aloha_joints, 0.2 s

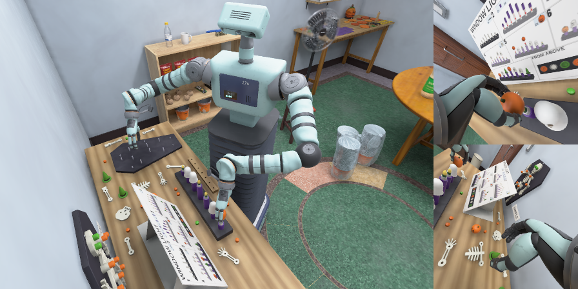R joints 9 62 3 118 92 -88 28, 421 -351 249, 0 0 -100, 91 42 0, 45, tips 12 11 104, 20 68 105, 5 68 105. L joints 61 41 -75 99 59 -96 124, 508 127 129, 0 0 -100, -96 -29 0, 41, tips 13 -11 104, 20 -64 106, 5 -64 106. Torso joints 333. Base. Camera 994 382 957, -67 -37 -65, -47 88 -2
[1.068, 0.708, -1.309, 1.722, 1.028, -1.671, 2.159, 0.51, 0.013, -0.011, 0.104, 0.020, -0.064, 0.106, 0.005, -0.064, 0.106, 0.162, 1.076, 0.051, 2.058, 1.614, -1.533, 0.494, 0.55, 0.012, 0.011, 0.104, 0.020, 0.068, 0.105, 0.005, 0.068, 0.105, 0.333, 0.000, 0.000, 0.000]

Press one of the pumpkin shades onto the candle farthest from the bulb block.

[1.059, 0.695, -1.339, 1.688, 0.991, -1.623, 2.156, 0.46, 0.013, -0.013, 0.104, 0.020, -0.063, 0.105, 0.005, -0.062, 0.105, 0.162, 1.074, 0.050, 2.057, 1.612, -1.532, 0.493, 0.56, 0.013, 0.010, 0.104, 0.020, 0.068, 0.105, 0.005, 0.068, 0.105, 0.333, 0.000, 0.000, 0.000]
